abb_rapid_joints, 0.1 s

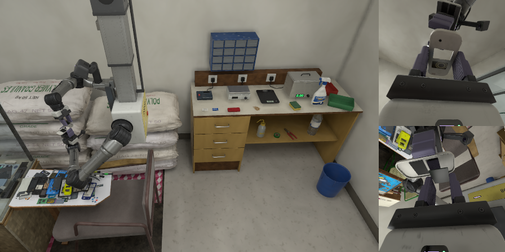R joints 103 14 -82 99 118 -92 118, 410 46 1097, -23 13 -97, -51 -86 0, 30. L joints 51 25 -82 101 54 93 46, 430 59 1044, 0 0 100, 86 -50 0, 50. Torso joints 264. Base. Camera -300 1356 2156, -5 -75 -66, -100 6 0
T_ROB_R: MoveAbsJ [102.8,14.0,-82.2,98.8,117.6,-91.6,118.4], vmax, fine, tool0;
T_ROB_R: g_MoveTo 29.8;
T_ROB_L: MoveAbsJ [51.2,25.0,-82.3,100.9,54.1,92.7,46.0], vmax, fine, tool0;
T_ROB_L: g_MoveTo 49.6;
Set_torso [264.0];
Set_base [0.0,0.0,0.0];

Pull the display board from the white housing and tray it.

T_ROB_R: MoveAbsJ [103.1,15.5,-81.7,100.2,118.2,-92.1,118.6], vmax, fine, tool0;
T_ROB_R: g_MoveTo 28.0;
T_ROB_L: MoveAbsJ [51.2,24.9,-82.3,100.8,54.1,92.7,45.9], vmax, fine, tool0;
T_ROB_L: g_MoveTo 39.7;
